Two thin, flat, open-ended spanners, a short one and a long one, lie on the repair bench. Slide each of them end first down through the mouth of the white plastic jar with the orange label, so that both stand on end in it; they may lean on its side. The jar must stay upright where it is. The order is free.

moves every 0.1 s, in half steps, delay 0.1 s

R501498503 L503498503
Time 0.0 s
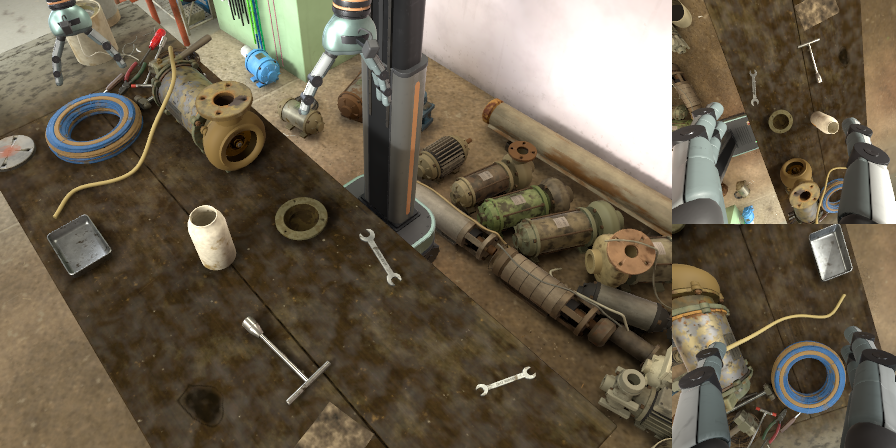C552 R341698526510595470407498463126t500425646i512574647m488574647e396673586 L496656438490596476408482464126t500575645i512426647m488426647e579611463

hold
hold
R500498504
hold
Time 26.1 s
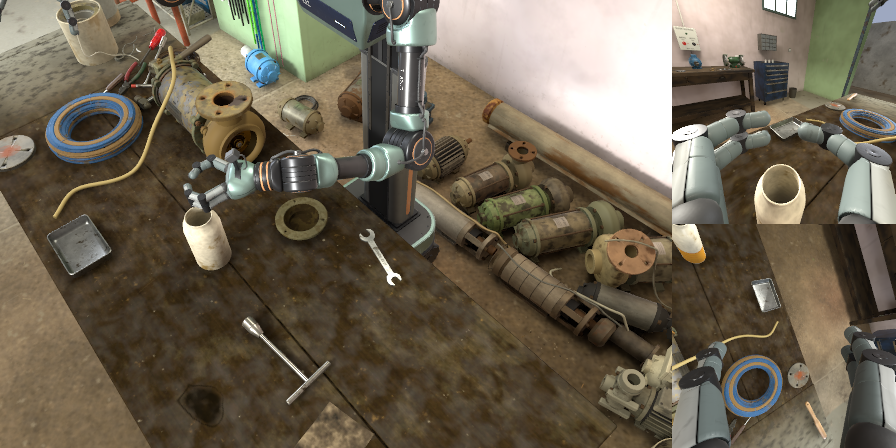C552 R330659518480581445415458469126t500425646i512574647m488574647e386671578 L412707441400507500500500600027t500523630i512479631m488479631e530731486

R501458503e500458500 L501458503e497458501
R501464503e500464500 L501464503e498460504
R501474503e501474503 L502474501e498466506
hold
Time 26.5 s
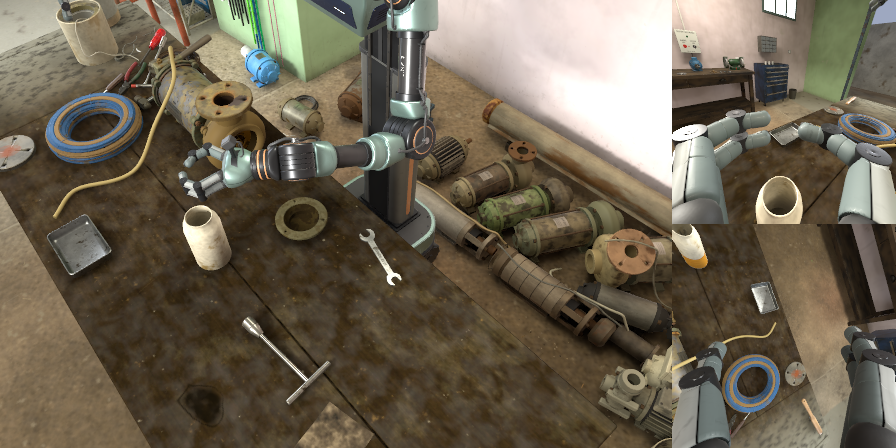C552 R330650518480581445415458469126t500425646i512574647m488574647e386662578 L412699441400507500500500600027t500523630i512479631m488479631e530722486

hold
R502500501 L501498503
hold
hold
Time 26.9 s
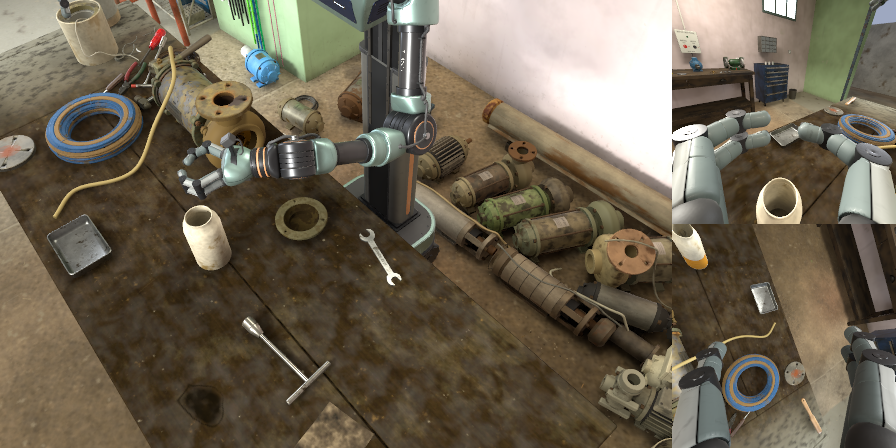C552 R330649518480581445415458469126t500425646i512574647m488574647e386661578 L412698441400507500500500600027t500523630i512479631m488479631e531720487

L512496498507498494500
L521498491514496488500
L532502485523492481500
L541504485532490476500
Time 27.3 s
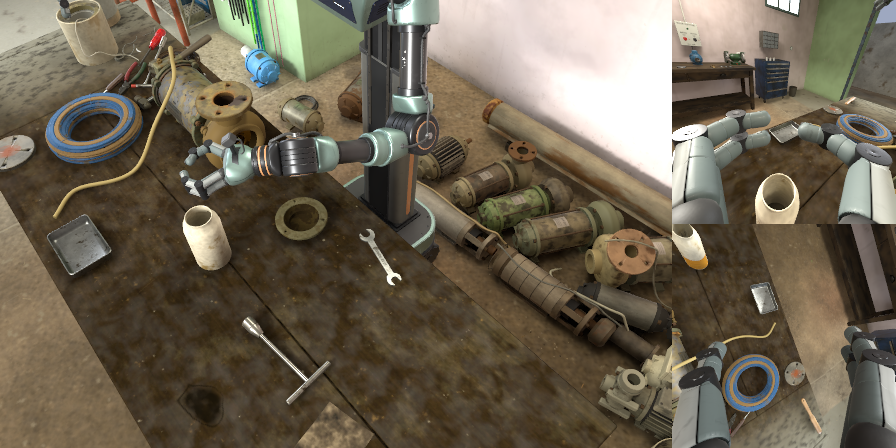C552 R330649518480581445415458469126t500425646i512574647m488574647e386661578 L414698440401511499498495600027t500523630i512479631m488479631e532719485

L548506483536488472500
L549510486536486470500
L552512489536482470500
L554514490537480468500
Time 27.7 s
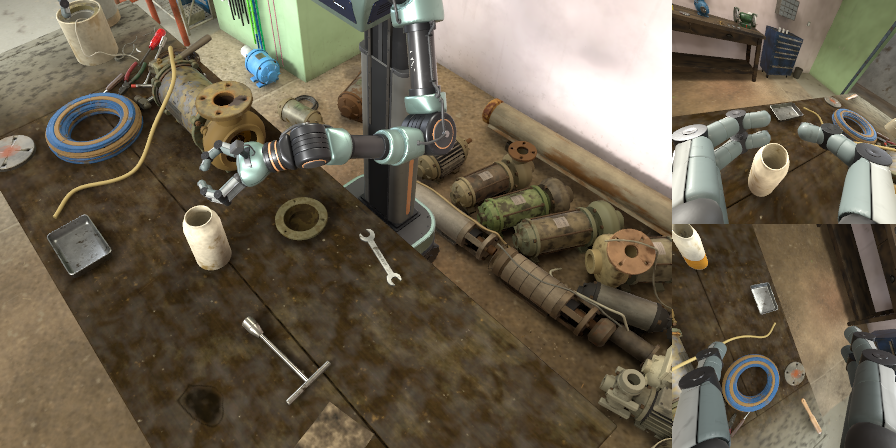C552 R330649517480581445415458469126t500425646i512574647m488574647e386661578 L423700436405531496486472595027t500523630i512479631m488479631e541714478

L560516492540476467500
L563520494540472467500
L569526496539466464500
L572528498539462464500
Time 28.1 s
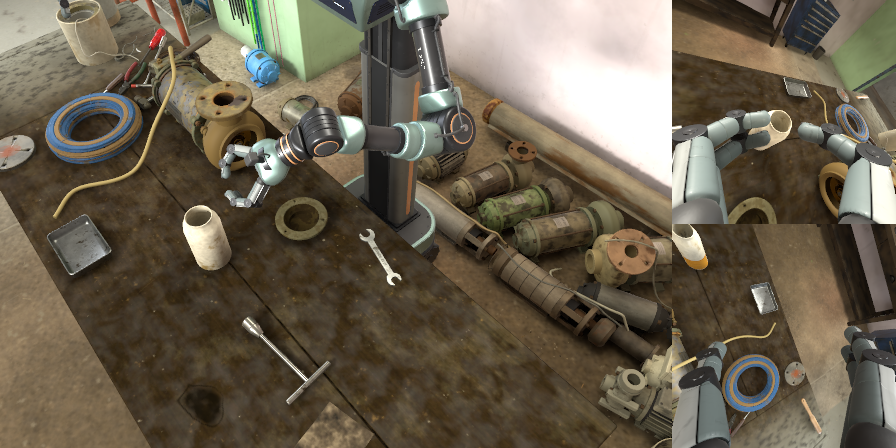C552 R330649518480581445415458469126t500425646i512574647m488574647e386661578 L435705434416554492462453580027t500523630i512479631m488479631e550706471

L575532501536458465500
L582536502532454464500
L583540504527452466500
L588546507525448465500
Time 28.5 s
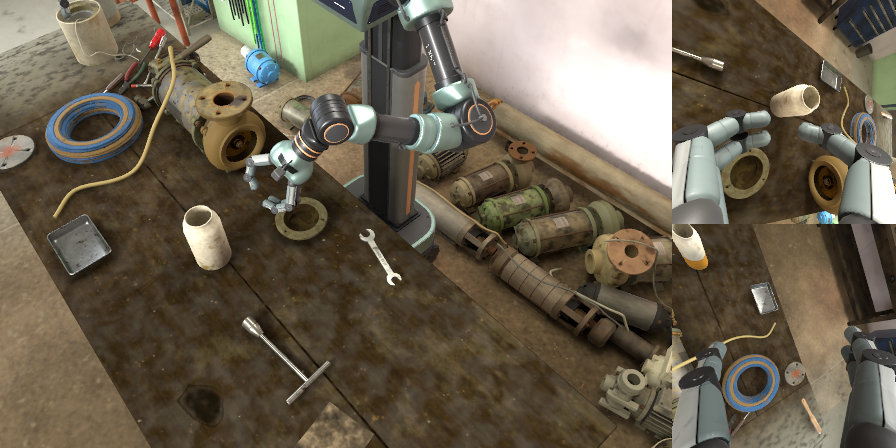C552 R330649517480581445415458469126t500425646i512574647m488574647e386661578 L452713434436576487430449550027t500523630i512479631m488479631e558699468

L592552508522446468500
L596556510517446470500
L597560512511448474500
L598564515507450477500
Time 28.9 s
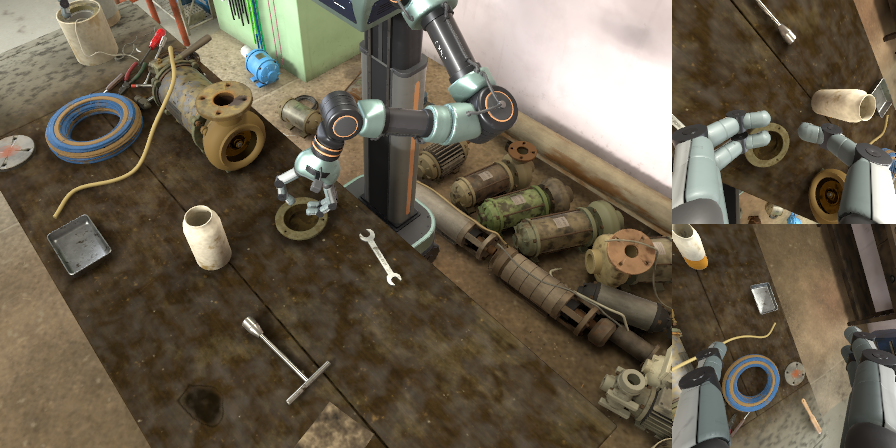C552 R330649517480581445415458469126t500425646i512574647m488574647e386661578 L471724435462590480408463510027t500523630i512479631m488479631e568691467

L596568514503454482500
L591570516500460485500
L590576518498466488500
L582576517499472491500
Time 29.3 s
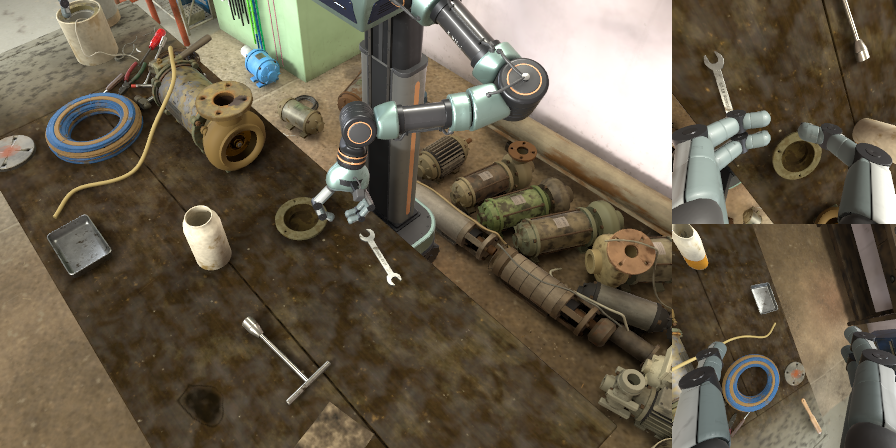C552 R330649517480581445415458469126t500425646i512574647m488574647e386661578 L492740437483595474405477478027t500523630i512479631m488479631e580675466

L569568516499478493500
L555556514500484496500
L540540512499492497500
L528528510
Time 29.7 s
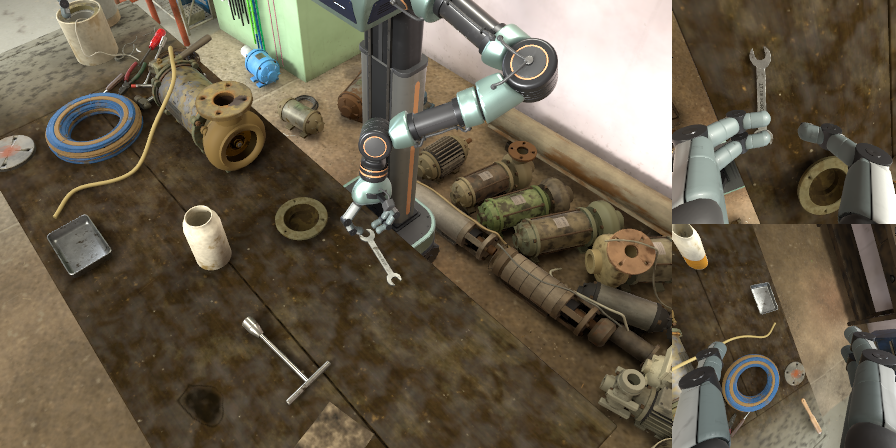C552 R330649517480581445415458469126t500425646i512574647m488574647e386661578 L506755440492595471409481463027t500523630i512479631m488479631e582664465

L515512506
hold
L501496503500498500500
hold
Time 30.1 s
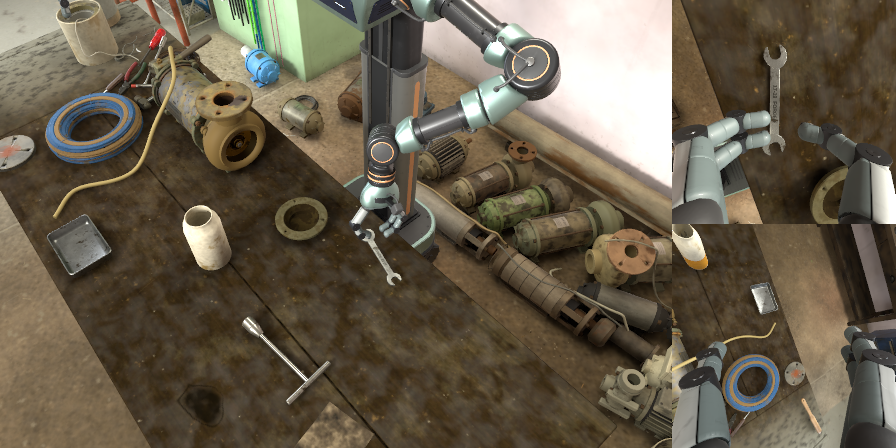C552 R330649517480581445415458469126t500425646i512574647m488574647e386661578 L509759441492595470410481462027t500523630i512479631m488479631e583665466

hold
hold
hold
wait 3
L508510492509500495500
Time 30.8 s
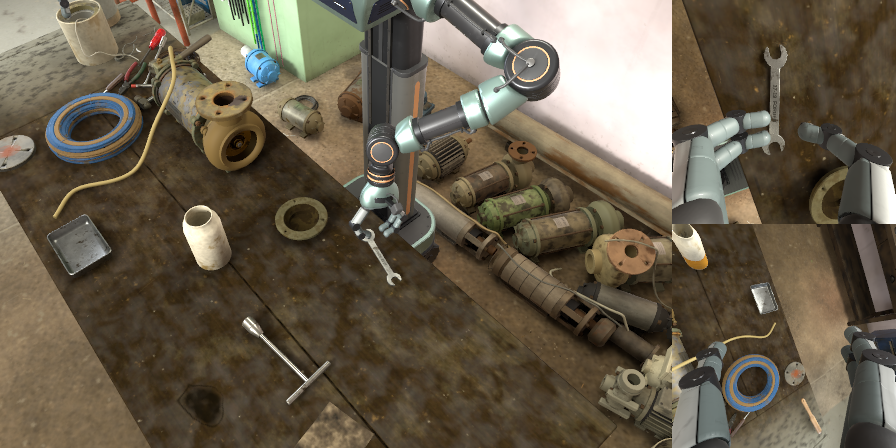C552 R330649517480581445415458469126t500425646i512574647m488574647e386661578 L509759441493595470410481461027t500523630i512479631m488479631e584666466

L512526486518500488500
L512538488525500487500
L508540490525500487500
L506542492525500487500
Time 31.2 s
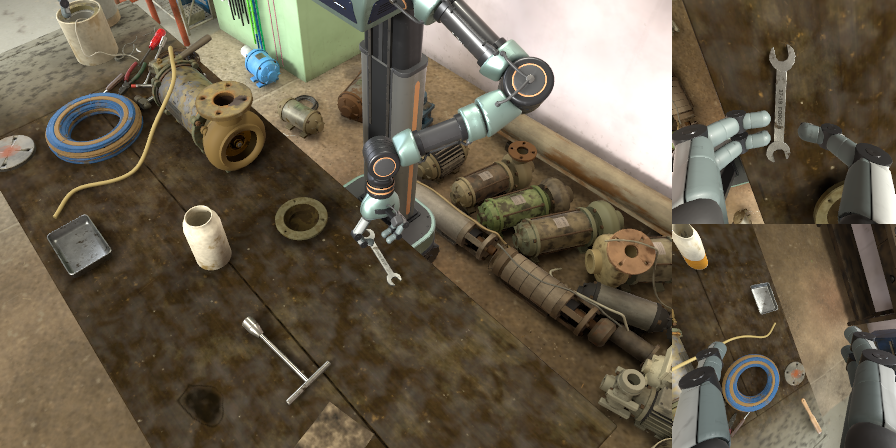C552 R330649517480581445415458469126t500425646i512574647m488574647e386661578 L511764439499598481409491459027t500523630i512479631m488479631e584684475

L502542494522502488500
L501534498515502491500
L501522503
L503514503
